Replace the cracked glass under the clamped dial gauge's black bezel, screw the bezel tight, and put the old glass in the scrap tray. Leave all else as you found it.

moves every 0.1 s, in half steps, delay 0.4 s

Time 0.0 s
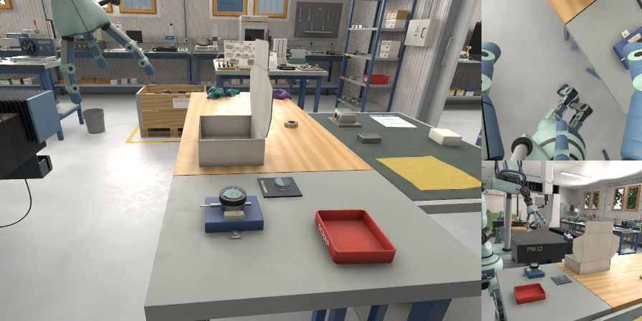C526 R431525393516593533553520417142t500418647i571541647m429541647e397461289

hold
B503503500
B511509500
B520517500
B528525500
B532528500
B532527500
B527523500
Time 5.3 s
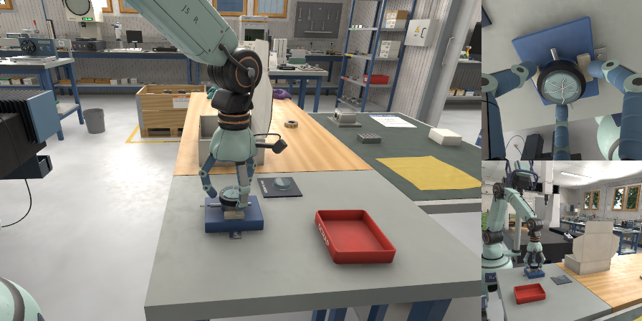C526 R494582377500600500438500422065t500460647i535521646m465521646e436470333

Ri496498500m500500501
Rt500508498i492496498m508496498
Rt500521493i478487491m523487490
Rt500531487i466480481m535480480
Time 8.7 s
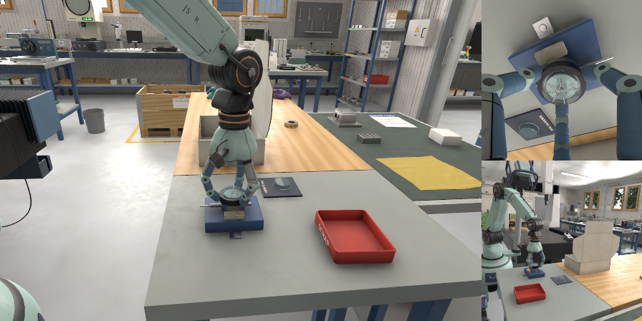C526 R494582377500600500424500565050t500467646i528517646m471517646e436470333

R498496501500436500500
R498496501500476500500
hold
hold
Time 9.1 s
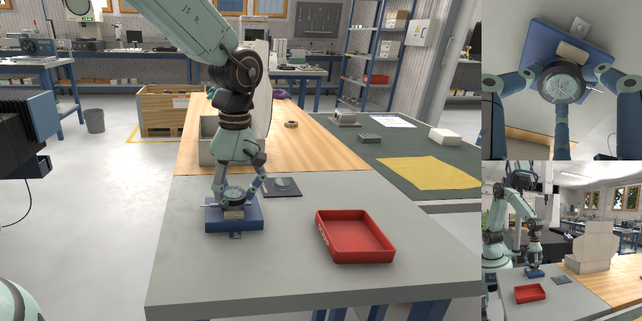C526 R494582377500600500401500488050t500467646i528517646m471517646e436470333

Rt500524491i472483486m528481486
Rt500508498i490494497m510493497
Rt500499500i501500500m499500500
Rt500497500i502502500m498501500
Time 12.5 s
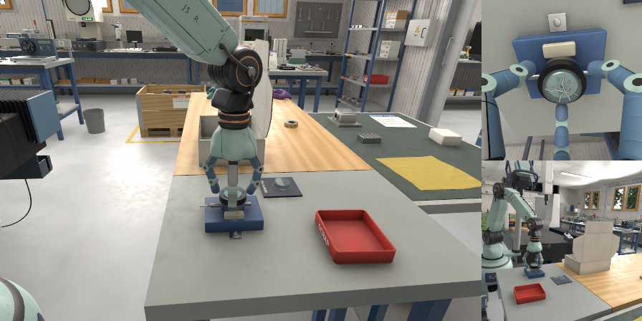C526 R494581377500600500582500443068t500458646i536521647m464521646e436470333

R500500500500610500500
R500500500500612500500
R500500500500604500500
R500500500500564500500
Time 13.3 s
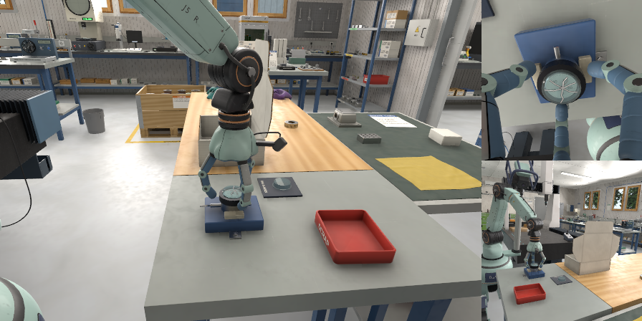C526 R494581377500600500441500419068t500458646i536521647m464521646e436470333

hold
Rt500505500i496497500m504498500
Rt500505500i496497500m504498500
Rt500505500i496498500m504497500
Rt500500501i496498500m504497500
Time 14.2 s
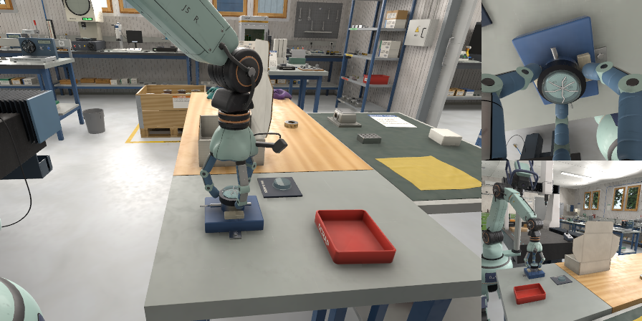C526 R494581377500600500438500422055t500464647i531518647m469518647e436470333

R500500500500476500500
R500498500500432500500t500531486i464478478
R500498500500402500500i465477478
R500498500500392500500
R500498500500390500500
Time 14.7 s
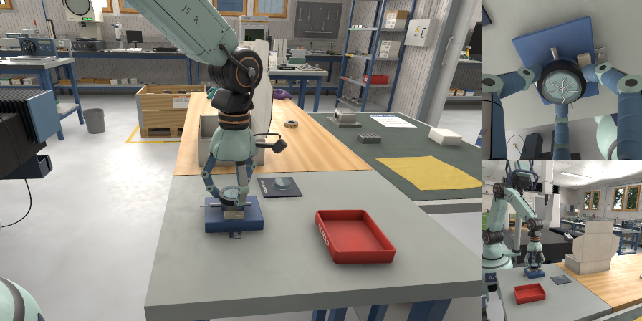C526 R494582377500600500440500420050t500467646i528518646m471516646e436470333

R500498500500388500500
R500498500502388499500
R500498500502390499500
R500498500500390500500
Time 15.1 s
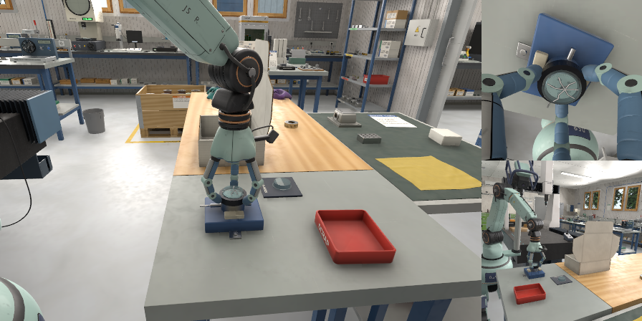C526 R494582377500600500507500400050t500467646i528518646m471516646e437470333

R500498500500388500500i465476478
R500498500500390500500
R500498500500390500500
R500498500500390500500
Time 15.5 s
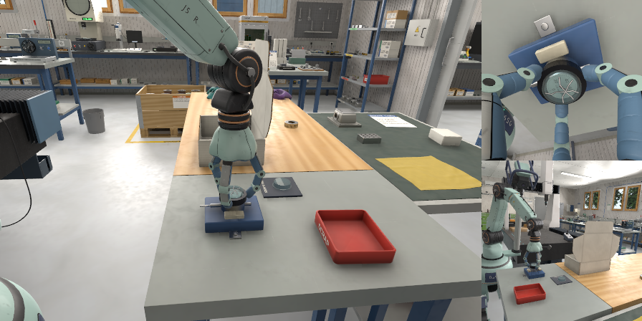C526 R494582377500600500578500438050t500467646i528518646m471516646e436470333

R500496500500390500500
R500496500500390500500
R500496500500388500500
R500496500500390500500
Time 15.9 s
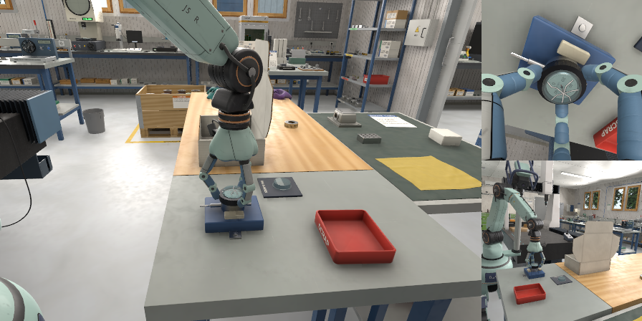C526 R494582377500600500599500516050t500467646i529517646m472517646e436470333

R500496500500390500500
R500496500500390500500
R499496498500390500500i465475478
R499496498500390500500
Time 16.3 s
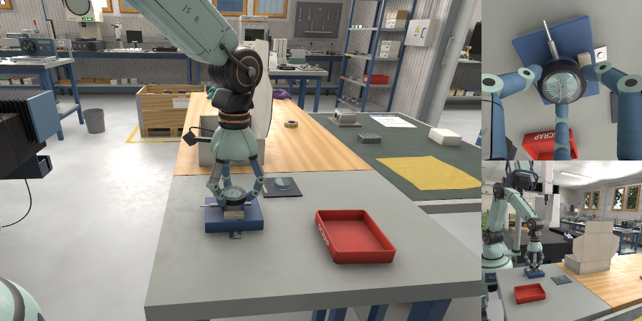C526 R494581377500600500555500584050t500467646i529517646m472517646e436470333

R499496498500390500500
R499496498500388500500
R499496498500388500500
R499496498500390500500
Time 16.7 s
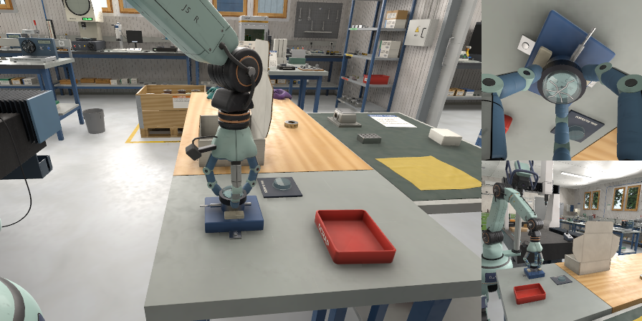C526 R494581377500600500476500597050t500467646i529517646m472517646e436470333

R499496498500390500500
R499496498500388500500
R499496498500390500500
R500496500500414500500
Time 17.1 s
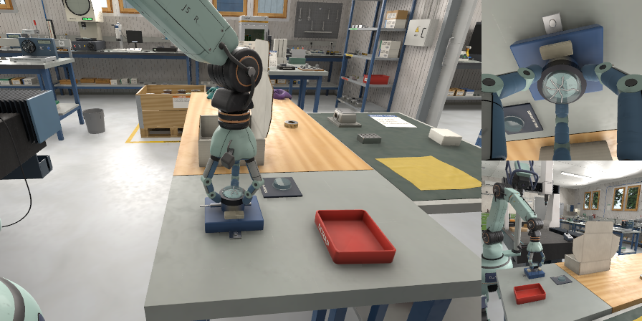C526 R494581377500600500412500548050t500467646i529517646m472517646e436470333

R500496500500458500500
hold
hold
Rt500524491i472481486m528484486
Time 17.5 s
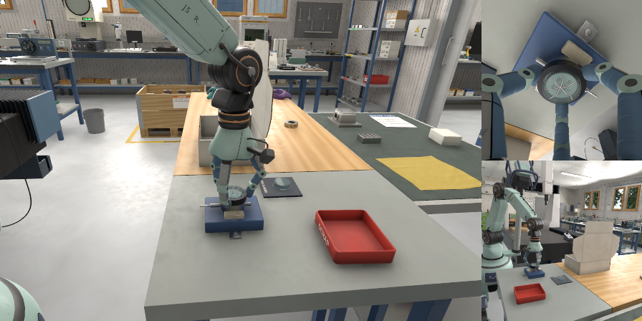C526 R494581377500600500404500470050t500467646i529517646m472517646e436470333

Rt500508498i490493497m510494497
Rt500499500i501500500m499500500
Rt500497500i502501500m497501500
Rt500495500i504502500m496502500
Rt500493500i506503500m493503500
Rt500495500i505503500
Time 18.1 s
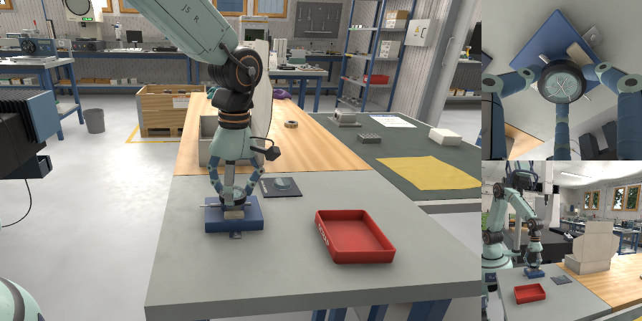C526 R494581377500600500408500461051t500466646i530517646m472517646e436470333

Ri503502500m496502500
R499500498500506500500
R499500498500546500500
R500500500500588500500
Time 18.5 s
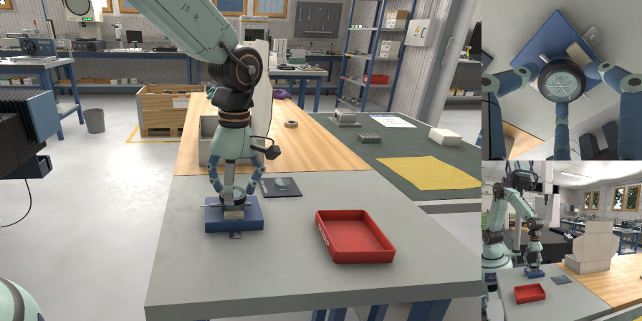C526 R494581377500600500408500461061t500461646i534519647m467519646e436470333

R500500500500606500500
R500500500500610500500
R500500500500610500500
R500502500500610500500
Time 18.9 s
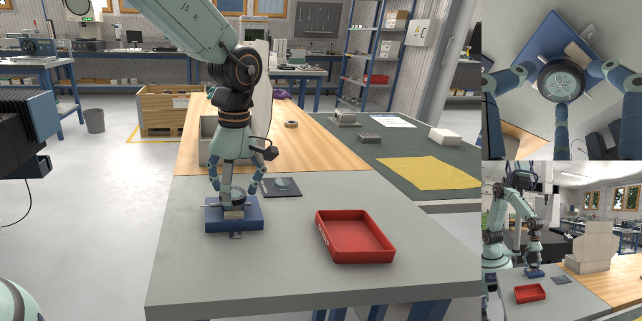C526 R494581377500600500403500474068t500458646i537521647m464521646e436470333

R500502500500612500500
R500500500500610500500
R500500500500610500500
R500500500501610502500
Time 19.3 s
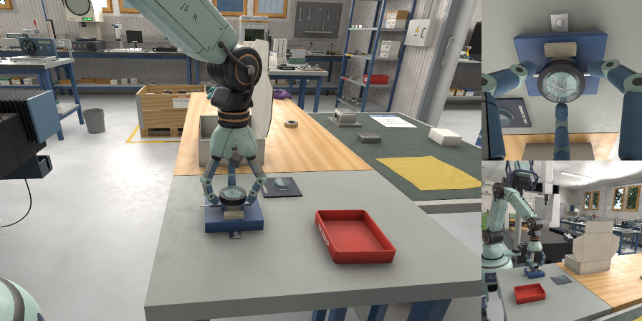C526 R494581377500600500414500551068t500458646i536521647m464521646e436470333

R500500500501610502500
R500500500500610500500
R500500500500610500500
R500500500500610500500
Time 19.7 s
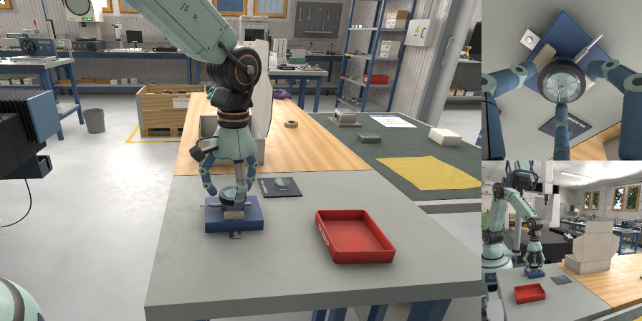C526 R494581377501600500481500598068t500458646i536521647m464521646e436470333

R500500500500610500500
R500502500501610502500
R500502500501610502500
R500500500500610500500
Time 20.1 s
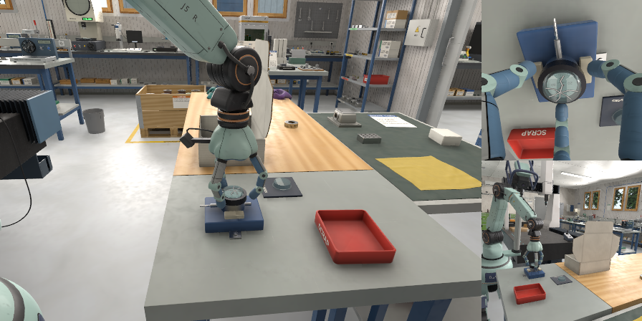C526 R494581377500600500559500581068t500458646i536521647m464521646e436470333

R500500500500610500500
R500500500500610500500
R500500500500610500500
R500500500500610500500
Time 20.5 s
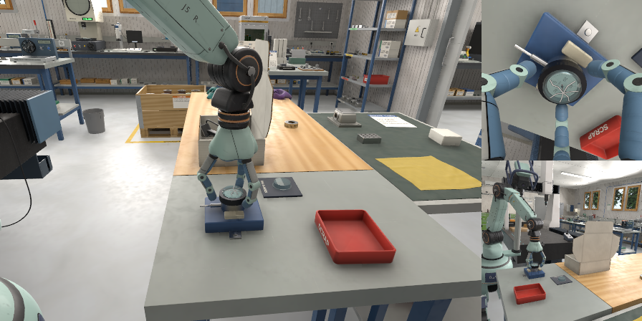C526 R494581377500600500599500511068t500458646i536521647m464521646e436470333

R500500500500610500500
R500500500500612500500
R500500500500610500500
R500500500500610500500
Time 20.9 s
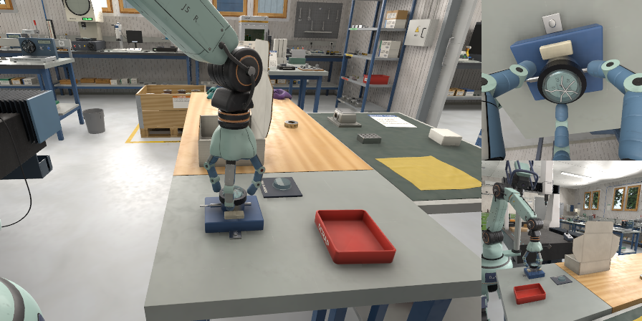C526 R494581377500600500576500435068t500458646i536521647m464521646e436470333

R500500500500610500500
R500500500500602500500
R500500500500564500500
R500500500500522500500
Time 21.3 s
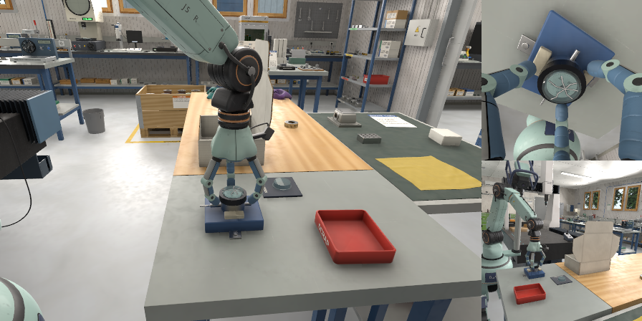C526 R494581377500600500503500400068t500458646i536521647m464521646e436470333

hold
hold
Rt500505500i496498500m504498500
hold
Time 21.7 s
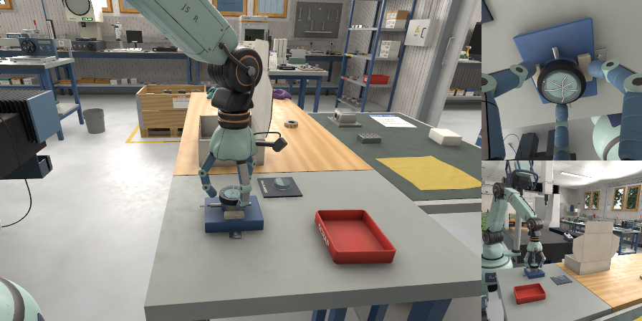C526 R494581377500600500439500421068t500458646i536521647m464521646e436470333

Ri496498500m504498500
Rt500505500i496498500m504498500
Ri496497500m504497500
Rt500505500i496497500m504497500
Rt500499500i499500500m501499500
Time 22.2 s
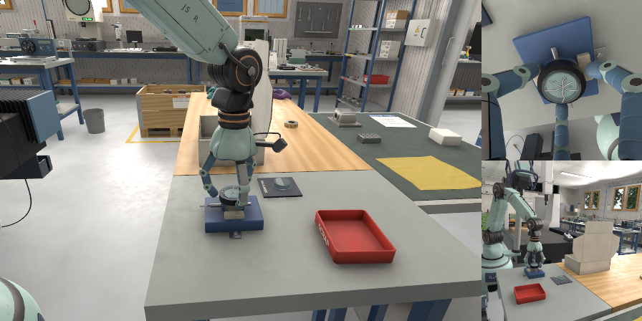C526 R494581377500600500438500422061t500462646i534519647m466520646e436470333

Rt500511496i485492495m514492495
Rt500523491i472484486m528484486
Rt500532485i462478477m537479477
R500500500500494500500t500531486i463479478m536479478
R500498500500456500500
R499498498500414500500m536480479
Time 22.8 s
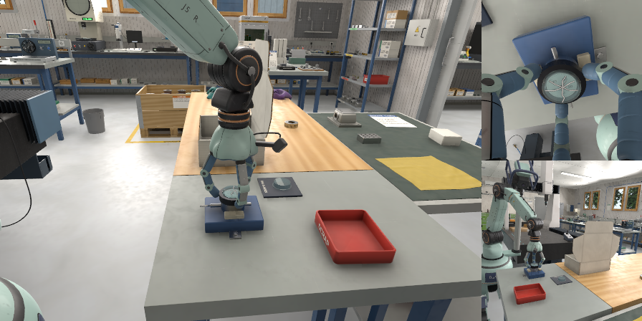C526 R494581377500600500438500421054t500465646i530517647m470517646e436470333

R499498498500392500500
R499498498500390500500
R499498498500390500500
R499498498500390500500
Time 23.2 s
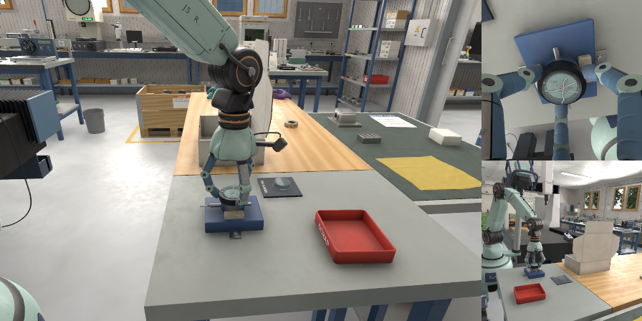C526 R494581377500600500449500414050t500467645i529517646m471516646e436470333

R500498500500390500500
R500498500500388500500
R499498498500388500500
R499498498500388500500
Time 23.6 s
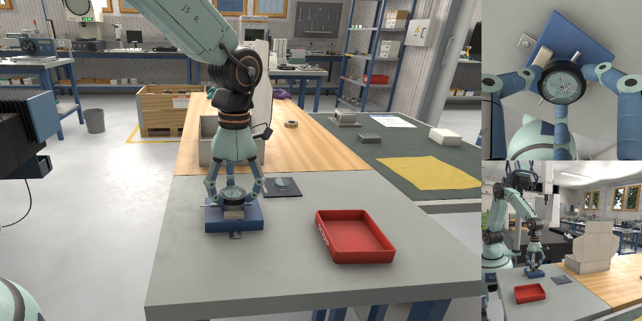C526 R494581377500600500528500404050t500467645i529517646m471516646e436470333

R500498500500390500500
R500498500500390500500
R502496499500388500500
R500496500500388500500
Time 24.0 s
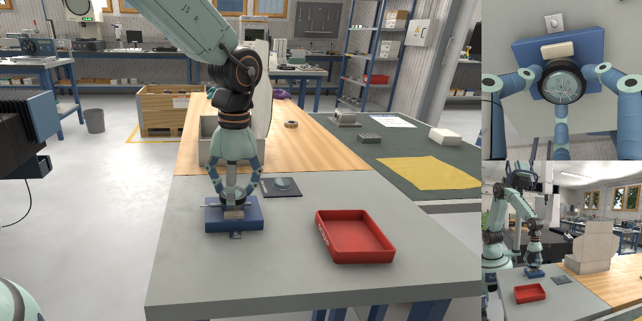C526 R494581377500600500590500456050t500467645i529517646m471516646e436470333

R500496500500390500500
R500496500500388500500
R500496500500390500500t500529487i464478478m537481479
R500496500500390500500
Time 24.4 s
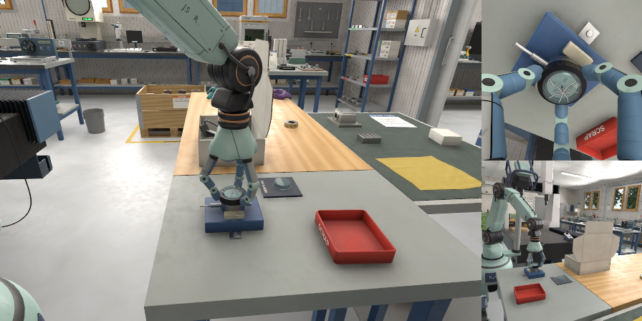C526 R494581377500600500593500536050t500467645i529517646m471516646e436470333

R500496500500390500500
R500496500500390500500
R500496500500388500500
R500496500500388500500
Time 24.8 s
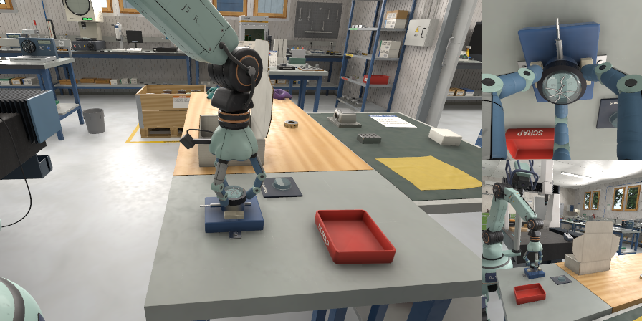C526 R494581377500600500537500593050t500467645i529517646m471516646e436470333

R500496500500390500500
R500496500502390499500
R500496500502390499500
R500496500500390500500
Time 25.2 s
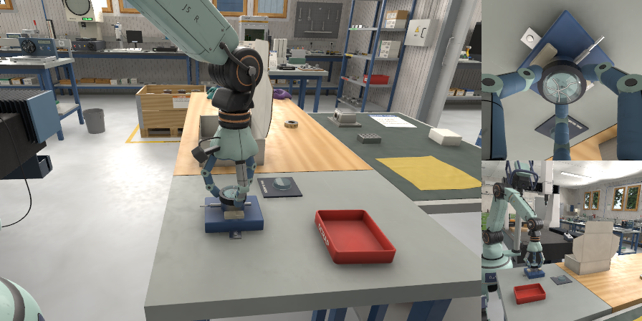C526 R494581377500600500456500590050t500467645i529517646m471517646e436470333

R500496500500390500500
R499496498500398500500
R499496498500436500500
R499496498500476500500
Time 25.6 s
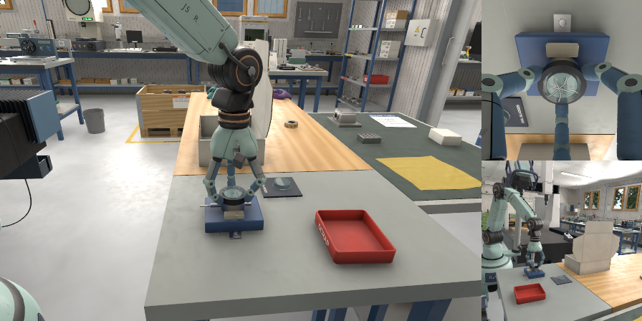C526 R494581377500600500404500529050t500467645i529516646m471517646e436470333

hold
hold
R499496498500500500500t500516495i480488492m520489492
Rt500501500i499500500m501500500
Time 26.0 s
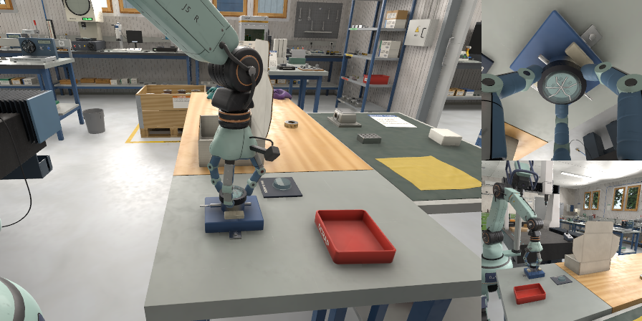C526 R494581377500600500408500462050t500467645i529516646m471517646e436470333

Rt500498500i502501500m498501500
Rt500496500i503502500m497502500
R500498500t500494500i506503500m495503500
Rt500493500i505503500m495503500
Rt500496500
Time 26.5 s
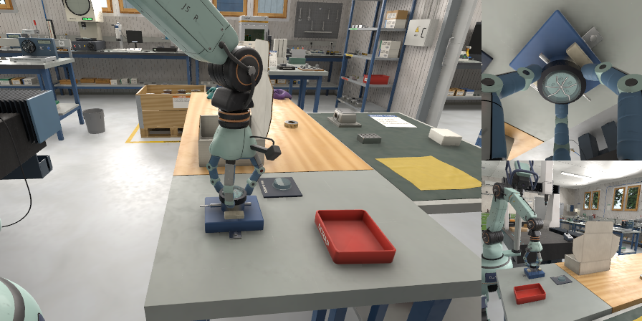C526 R494581377500600500408500460055t500465646i531517646m469518646e436470333

hold
R500500500500520500500
R500500500500558500500
R500502500500582500500
